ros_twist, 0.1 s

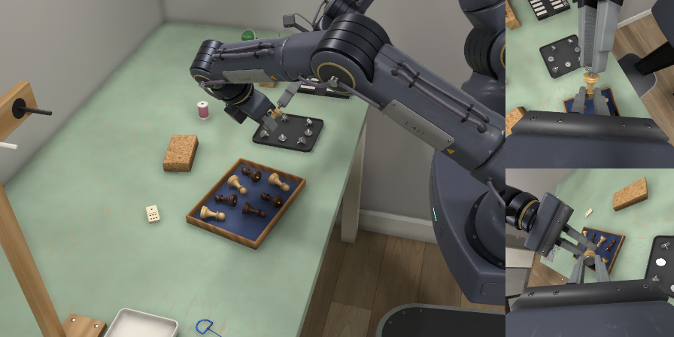R 484 -154 983, 51 59 -63, 16 -78 -60, 19. L 516 -117 949, -36 -40 -84, -74 67 0, 16. Camera 350 897 1670, 15 -76 -63, -99 -15 -5

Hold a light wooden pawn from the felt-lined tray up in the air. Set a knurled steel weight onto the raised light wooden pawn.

right_twist: {linear: {x: -0.001, y: -0.004, z: -0.002}, angular: {x: 1.09, y: 1.23, z: -1.30}}
right_gripper: {position: 0.000}
left_twist: {linear: {x: 0.000, y: 0.000, z: 0.000}, angular: {x: 0.00, y: 0.00, z: 0.00}}
left_gripper: {position: 0.000}
